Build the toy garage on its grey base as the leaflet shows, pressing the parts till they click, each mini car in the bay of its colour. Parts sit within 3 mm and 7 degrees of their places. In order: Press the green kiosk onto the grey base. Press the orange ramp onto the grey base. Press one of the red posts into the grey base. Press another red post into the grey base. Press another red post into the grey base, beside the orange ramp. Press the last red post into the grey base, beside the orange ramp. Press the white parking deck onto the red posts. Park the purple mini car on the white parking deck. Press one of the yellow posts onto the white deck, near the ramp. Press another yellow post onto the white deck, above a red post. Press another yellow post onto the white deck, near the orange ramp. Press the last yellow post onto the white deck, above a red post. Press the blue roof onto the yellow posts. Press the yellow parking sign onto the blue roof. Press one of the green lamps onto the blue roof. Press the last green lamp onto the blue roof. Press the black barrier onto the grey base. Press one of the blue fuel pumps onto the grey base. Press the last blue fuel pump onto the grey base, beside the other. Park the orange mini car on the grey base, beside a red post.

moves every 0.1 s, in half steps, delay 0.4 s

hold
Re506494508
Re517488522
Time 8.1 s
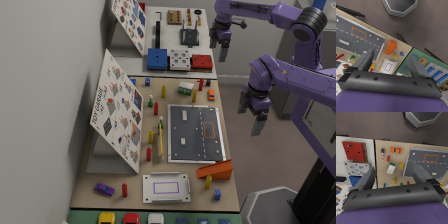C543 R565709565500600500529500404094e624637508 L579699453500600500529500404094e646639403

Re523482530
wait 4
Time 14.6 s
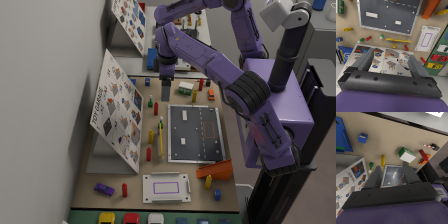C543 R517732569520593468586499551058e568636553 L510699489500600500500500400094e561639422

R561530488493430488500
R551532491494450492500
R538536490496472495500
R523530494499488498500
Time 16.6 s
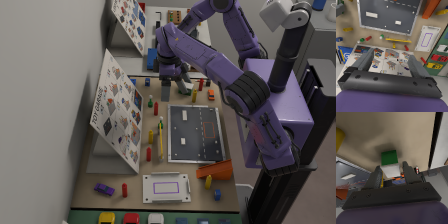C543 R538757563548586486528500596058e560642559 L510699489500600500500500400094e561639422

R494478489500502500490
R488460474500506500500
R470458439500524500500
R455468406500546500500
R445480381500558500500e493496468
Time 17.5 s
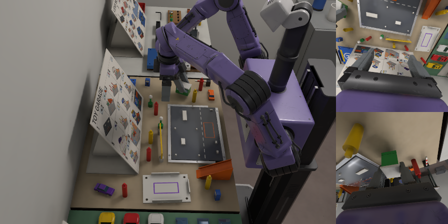C543 R531750550544587478546499589043e562639556 L510699489500600500500500400094e561639422

R496492358498564501500e527482456
R510492360498564501500e537480456
R520494363498562501500e544480456
R529494371498562501500e549482459
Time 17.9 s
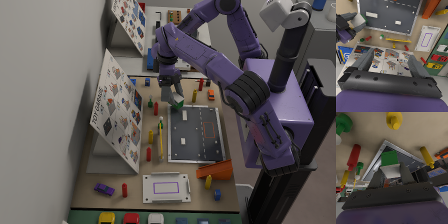C543 R524749528534587464574499567043e562639549 L510699489500600500500500400094e561639422

R536498383498558501500e547484463
R534506413497544500500e531492471
R526514442497526500500e509498483
R512516470e491504495
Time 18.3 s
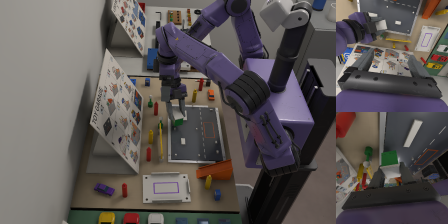C543 R525747501516587454595500532043e569635540 L510699489500600500500500400094e561639422

R504516489500504500500e486504501
R500514497e485504504
R500510500e488504501
hold
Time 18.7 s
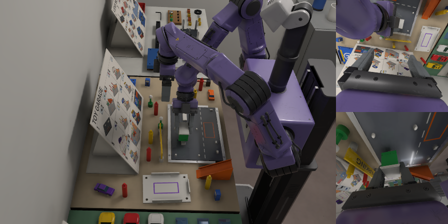C543 R531748483501587450600500503043e575633534 L511699488500600500500500400094e561639422

hold
hold
R500506500498498501500
R502512499497498500500
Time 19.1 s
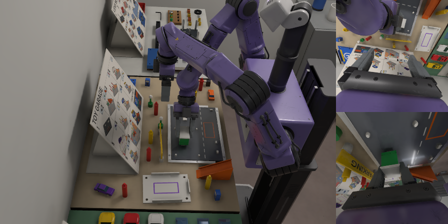C543 R531751482501587450600500501043e572634534 L510699489500600500500500400094e561639422

R502518499
R500522500
R500522500
R500522500
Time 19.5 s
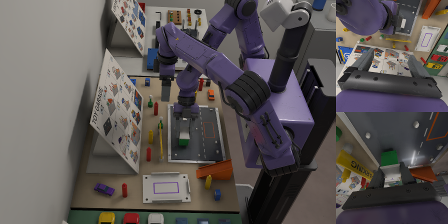C543 R532752482501586450600500502043e570635535 L510699489500600500500500400094e561639422

R501518502
hold
hold
hold
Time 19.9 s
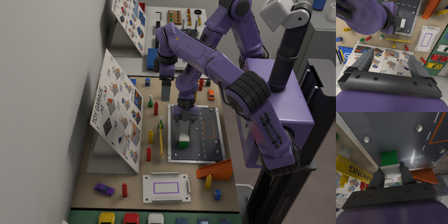C543 R531755482501586449600500502043e566636536 L511699489500600500500500400094e561639422

hold
R500510500500500500510
R501502502500500500509
R500500500
R500488500
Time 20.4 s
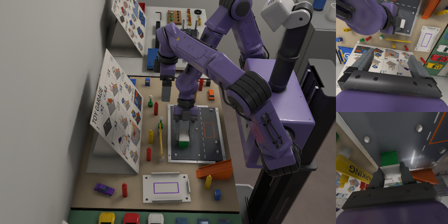C543 R531755482501586449600500502043e567636536 L511699488500600500500500400094e561639422

R502474499e527488489
R502460499
R500450500
R500448500
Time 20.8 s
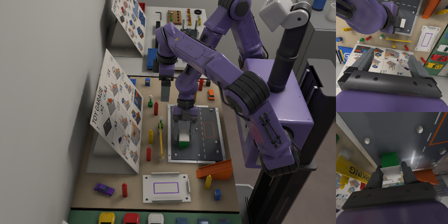C543 R531755482501586449600500502052e567636536 L510699489500600500500500400094e561639422

R500464500
Re511496507
hold
hold
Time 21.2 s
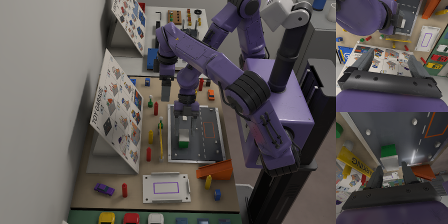C543 R531748482500586449600501502052e574633535 L510699489500600500500500400094e561639422

R500500500
B499500500
B491500500
B476500500
